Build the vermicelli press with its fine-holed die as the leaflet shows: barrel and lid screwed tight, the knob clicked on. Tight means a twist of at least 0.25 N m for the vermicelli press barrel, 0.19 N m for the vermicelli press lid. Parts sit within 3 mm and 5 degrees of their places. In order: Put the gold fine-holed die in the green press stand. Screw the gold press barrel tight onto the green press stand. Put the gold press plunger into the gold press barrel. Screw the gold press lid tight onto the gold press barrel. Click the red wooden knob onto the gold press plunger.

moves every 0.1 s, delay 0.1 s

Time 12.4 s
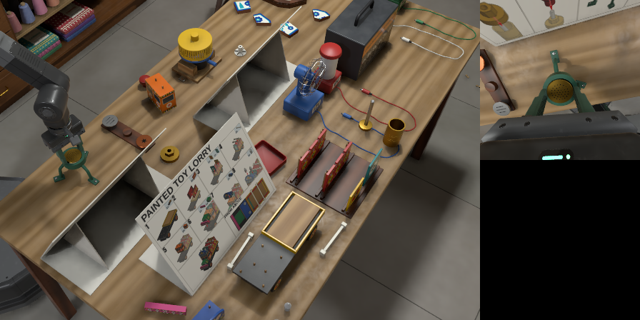C554 R371824492500600500432500427052e322689510

hold
hold
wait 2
R503479498500501500500
R508458494500502500500
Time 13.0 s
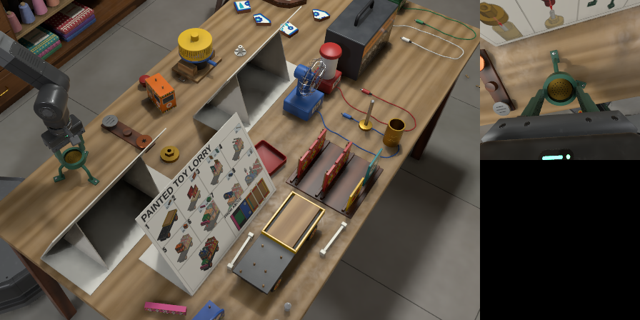C554 R371824492500600500432500427063e322689510

R514444489500503500500
R520442485500503500500
R524441482500503500500
R526441481500503500500
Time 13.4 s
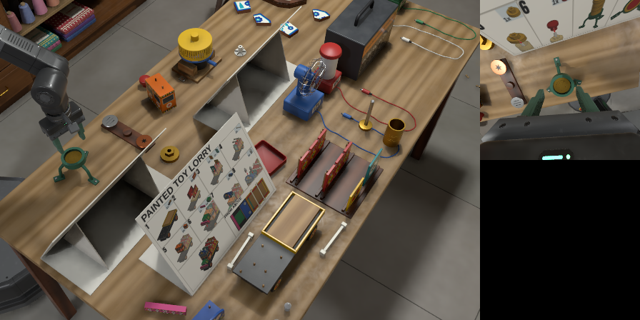C554 R377803487500600500429500430063e311682509

R526442481500503500500
R525445482500503500500
R521455485500503500500
R515467489
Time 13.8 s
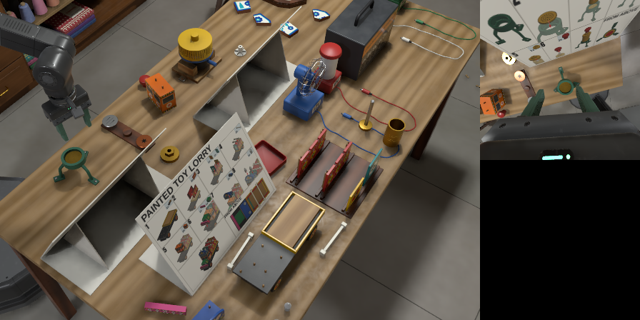C554 R388779479500600500426501433063e308681506

R508482494
hold
hold
hold
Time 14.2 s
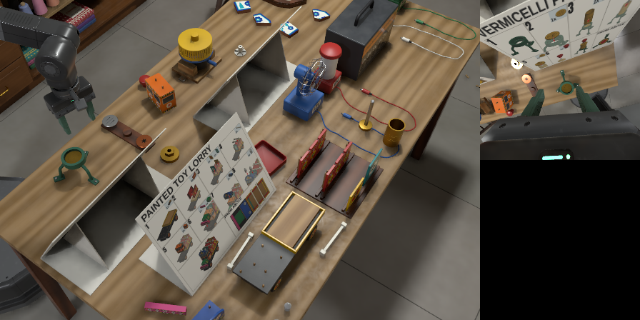C554 R392770476500600501425501434063e309681505

B500499500
B497493502
R499499500500501500500 B493482505
B488468509
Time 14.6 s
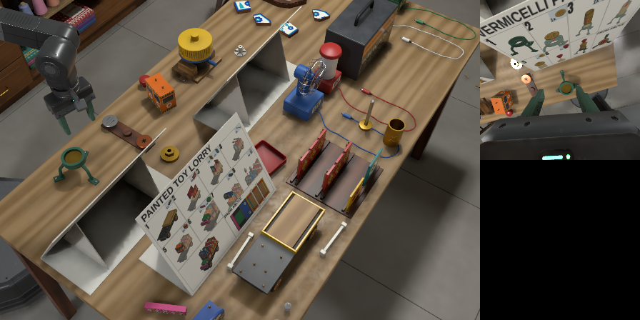C554 R392770476500600500425500434063e309681505

R498499497500500500500 B484456512
B480448514
B478444515
B478443516
